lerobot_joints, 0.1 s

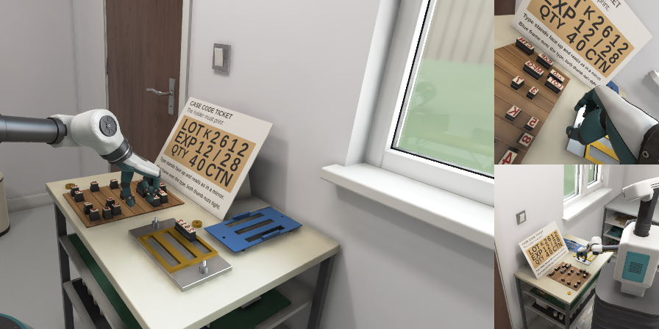R joints -20 42 100 21 -44 31, 362 -462 69, 0 -1 -100, 97 -25 0, 21, tips 15 22 125, 15 72 125, 6 43 74, -10 41 65, -22 40 58. Torso joints 461. Base. Camera -153 -1079 458, 80 50 -33, 55 -83 11
{"j1.pos": -19.9, "j2.pos": 42.1, "j3.pos": 100.3, "j4.pos": 20.8, "j5.pos": -44.4, "j6.pos": 31.4, "grip.pos": 22, "thumb_x.pos": 14.6, "thumb_y.pos": 21.9, "thumb_z.pos": 124.7, "index_x.pos": 15.1, "index_y.pos": 72.2, "index_z.pos": 125.4, "middle_x.pos": 5.9, "middle_y.pos": 43.1, "middle_z.pos": 73.9, "ring_x.pos": -9.7, "ring_y.pos": 40.9, "ring_z.pos": 65.1, "little_x.pos": -21.8, "little_y.pos": 39.6, "little_z.pos": 58.4, "t1.pos": 461.1, "forward.pos": 0.0, "left.pos": 0.0, "turn_left.pos": 0.0}

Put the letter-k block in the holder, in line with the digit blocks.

{"j1.pos": -19.9, "j2.pos": 33.4, "j3.pos": 106.2, "j4.pos": 12.9, "j5.pos": -50.6, "j6.pos": 30.9, "grip.pos": 21, "thumb_x.pos": 14.7, "thumb_y.pos": 22.0, "thumb_z.pos": 124.8, "index_x.pos": 14.6, "index_y.pos": 71.5, "index_z.pos": 125.8, "middle_x.pos": 5.8, "middle_y.pos": 43.3, "middle_z.pos": 74.2, "ring_x.pos": -9.7, "ring_y.pos": 39.9, "ring_z.pos": 65.8, "little_x.pos": -21.8, "little_y.pos": 39.6, "little_z.pos": 59.2, "t1.pos": 461.1, "forward.pos": 0.1, "left.pos": 0.0, "turn_left.pos": 0.0}
